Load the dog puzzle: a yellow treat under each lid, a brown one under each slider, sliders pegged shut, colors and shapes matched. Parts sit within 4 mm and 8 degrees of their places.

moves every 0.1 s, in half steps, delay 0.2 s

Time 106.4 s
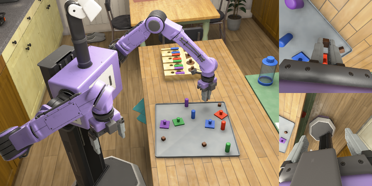C539 R458692417500600500423500436094e383671405 L569757550501600500584500554016e507650567

L469472638501516503500e466466579
L467486642501516503500
L469494643502516501500
L469500643502516501500
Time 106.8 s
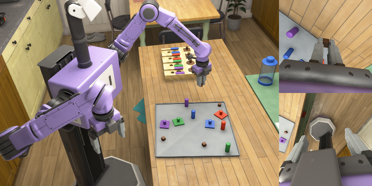C539 R458692418500600500423500436094e383671405 L564749571501600500589500546016e500642580

L468502645502516501500
L468502645502516501500
L468502645500516500500e472504568
L468502645500516500500e479504548
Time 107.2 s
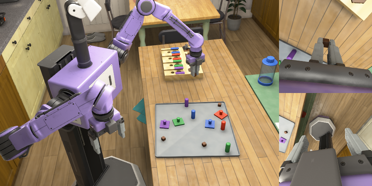C539 R458692417500600500423500436094e383671405 L559749595500600500593500538016e495640594

L468502645502516501500e489504528
L470500645502516501500e498506517
L471500644502516501500e504510515
L470500645502516501500e510514516
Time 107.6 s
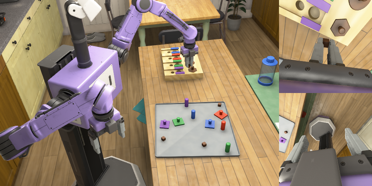C539 R458692418500600500423500436094e383671405 L554749620500600499596500529016e491640604

L470500645503516499500e516520519
L470498645503516499500e521526521
L468500645501516498500e525532526
L469500643500516500500e529540532
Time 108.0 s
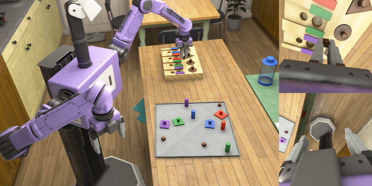C539 R458692418500600500423500436094e383671405 L549749644500600499598500520016e492643608

L469504643502516501500e533550538
L471508639502516501500e526558548
L474514634503516499500e520564556
L477524613501514498500e514564553
